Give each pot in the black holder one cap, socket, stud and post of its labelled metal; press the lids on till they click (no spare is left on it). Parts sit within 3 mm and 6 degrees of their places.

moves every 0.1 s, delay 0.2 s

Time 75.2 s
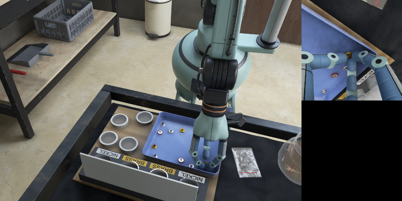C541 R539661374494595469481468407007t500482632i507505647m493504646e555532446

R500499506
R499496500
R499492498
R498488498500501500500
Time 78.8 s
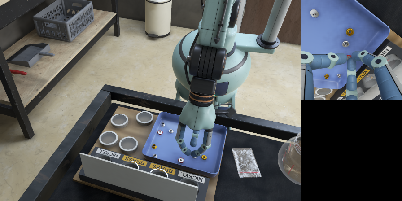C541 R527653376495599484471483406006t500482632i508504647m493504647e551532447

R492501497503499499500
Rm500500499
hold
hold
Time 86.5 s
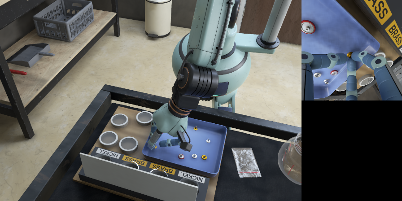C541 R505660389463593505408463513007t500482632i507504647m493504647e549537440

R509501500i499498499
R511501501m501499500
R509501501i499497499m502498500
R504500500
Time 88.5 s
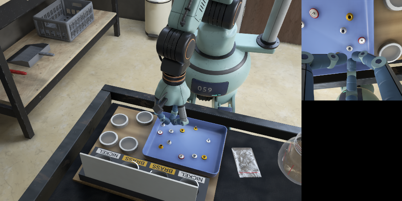C541 R517653405500600500449500586007t500482632i507504647m492504647e549527456

hold
R500506500500506500500
R500511500500511500500
R500514500500509500500
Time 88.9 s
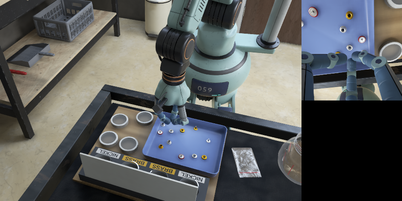C541 R517654405500600500452500588007t500482632i507504647m492504647e549527456

R500513500500505500500
R500511501
R500508501
R500504500
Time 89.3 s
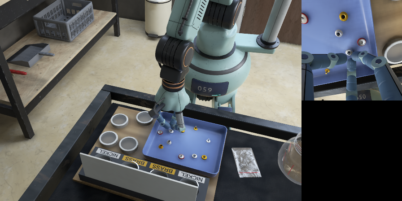C541 R517659405500600500460500592007t500482632i507504647m492504647e547529452

R500501499
R501500496
R503500494
R503500493
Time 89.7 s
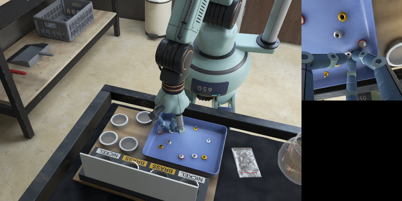C541 R517660404500600500460500592007t500482632i507504647m492504647e547530451

R503499494
R501498498
R500496501
R499492501
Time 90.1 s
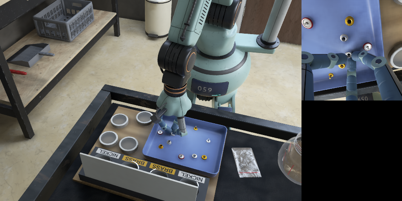C541 R518660402500600500460500592007t500482632i507504647m492504647e547530451

R500487501
R500485500
R500486500
R500491500
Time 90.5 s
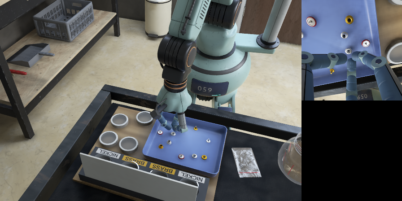C541 R518655403500600500460500592007t500482632i507504647m492504647e548528454

hold
hold
hold
R501499498t500490503i509505486m491505486
R502498496500499500500t500490500
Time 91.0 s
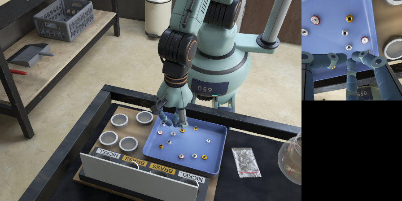C541 R518653402500600500460500592007t500482632i507504647m492504647e549527455

R502500496500493500500
R501503497500486500500
R501504499500482500500
R501504500500481500500t500501500
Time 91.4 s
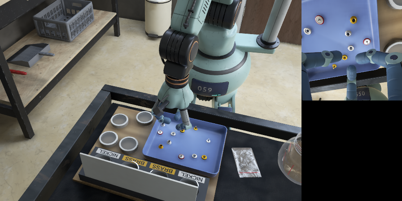C541 R519653401500600500450500587025t500473633i515509633m484509633e549528454

R500503500500481500500t500505500
R500502499500481500500t500506500
R500503499500481500500t500503500m501500500
R500503500500482500500t500504498i495497497m505497497
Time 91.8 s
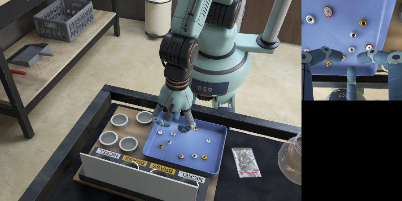C541 R519654401500600500427500569024t500477633i516509633m484509633e549528453

R500503500500482500500t500503500i501500500m500501500
R500504500500482500500t500505498i495497497m505497497
R500505500500488500500t500501501i502501501m498501501
R500505500500495500500
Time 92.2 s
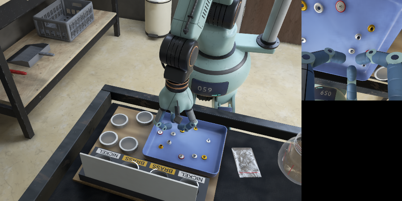C541 R519656401500600500411500546018t500481632i514508631m486508631e548529452

R500503500i503502502
R500501500m498501501
hold
hold
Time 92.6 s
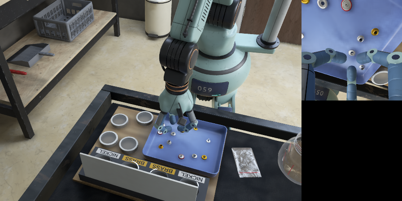C541 R519657401500600500409500542021t500481633i516509633m484509632e548529452

R500506500
R500512500
R500514500
R499513500
R499510501
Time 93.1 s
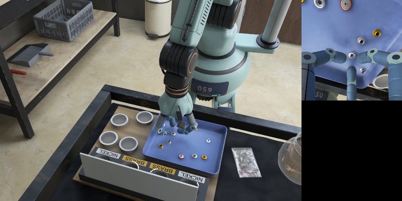C541 R519661401500600500409500542021t500481633i516509633m484509632e547531449

R500507500
R500504500
hold
hold
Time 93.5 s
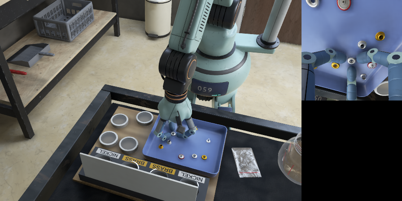C541 R519664401500600500409500542021t500481632i516509632m484509632e546533447

Rt500505500i496498500m504498500
hold
Rt500505500i496498500m504498500
Rt500504500i496498500m504498500
Rt500504500i496498500m504498500
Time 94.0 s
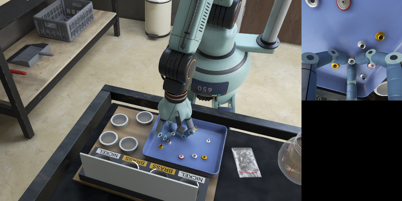C541 R519664401500600500409500542012t500486632i512507632m487507632e546533447

Rt500500499i499499499m502499499
Rt500501498i496497497m504498497
hold
Ri496498497
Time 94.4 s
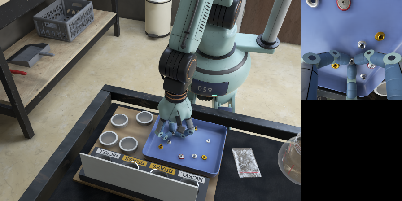C541 R519664401500600500409500542010t500487632i511506632m489507632e546533447

Rm503498498
hold
Ri497499498
hold
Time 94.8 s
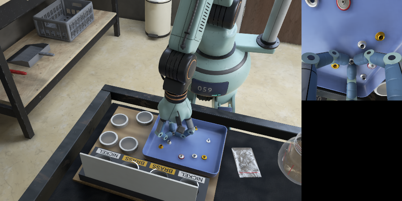C541 R519664401500600500409500542010t500487632i511506632m489506632e546533447

R500500500500499500500
R500495500500498500500
R498488499500496500500
R493480495500490500500t500504498i495497497m504497497
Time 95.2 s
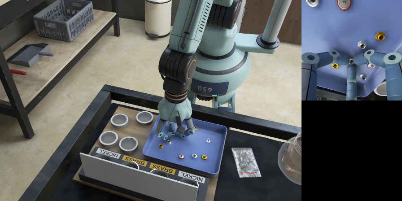C541 R519664401500600500409500541009t500487632i511506631m489506632e546532448

R487477491500482500500m504497497
R479481487500476500500t500505498i494496497m505497497
R472487483500471500500t500506497i494496496
R471493482500469501500t500506496i493496495m506496496
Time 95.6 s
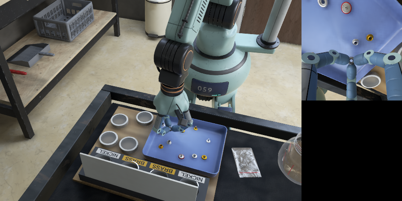C541 R513655397500600500401500517009t500487632i511506632m489506631e546531450

R472497483500470501500t500506495i492495494m507496495
R473499483500469500500m507496496
R473500483500469500500
R474500483499469500500
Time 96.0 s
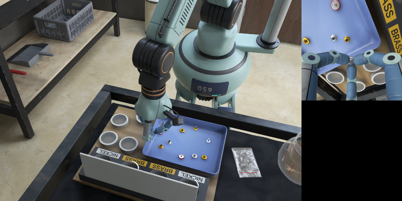C541 R501653390500600500404500471008t500487633i511506632m490506631e540536446

R475500484499470501500
R473500483500469501500
R472500482500469501500
R471500481500470500500
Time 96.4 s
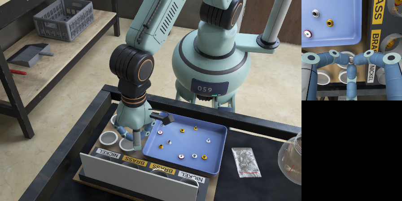C541 R489653382500600500428500430008t500487632i511506632m490506631e533542440

R470500481500471500500
R471501482499474500500
R475502484499480501500
R482503488500487501500
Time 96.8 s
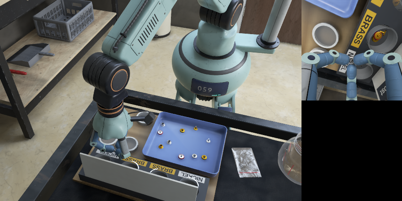C541 R476653374501600500464501407008t500487632i511506632m490506631e525552435

R488504492500493501500
R494503497
Rt500507495m506496496
R500500500
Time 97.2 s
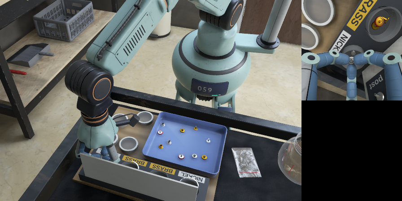C541 R470655371500600500476500403008t500487632i511506632m490506631e522558433

hold
Rt500505496i494496495m504497497
Rt500502499i498498499m502499499
R500499500t500499500i501501500m499501500
R500498500t500497500i503502500m497502500
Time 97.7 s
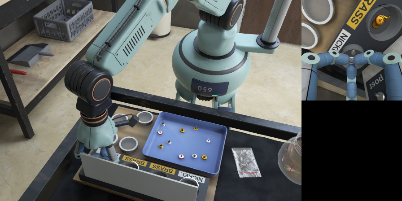C541 R470655371499600500476500403009t500487633i511506632m490506631e522558433

R501498500
R506498501
R514497502m499501501
R523497504500501499500
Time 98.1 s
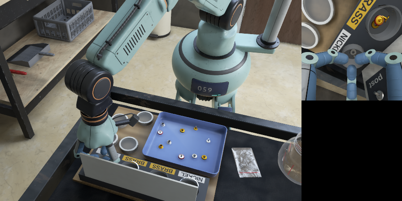C541 R471654371499600500476500403014t500484633i513508632m487508631e523557433

R530499506
R539500507500502500500
R546499508500502500500
R552499509500503500500
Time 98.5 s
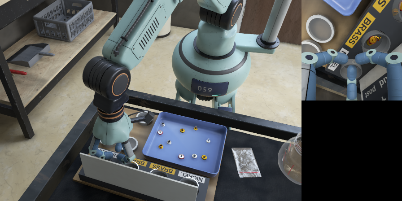C541 R484653373500600500474500403015t500484632i514508632m486508632e530549435

R554500510500503499500
R553501510500503499500
R546501508501503499500
R539502507
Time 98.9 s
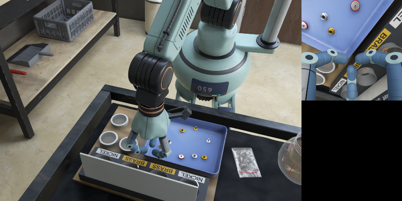C541 R508653377500600499470499405015t500484632i514508632m486508632e542539440

R532504506500501500500
R522506504
R513507502
R506505501
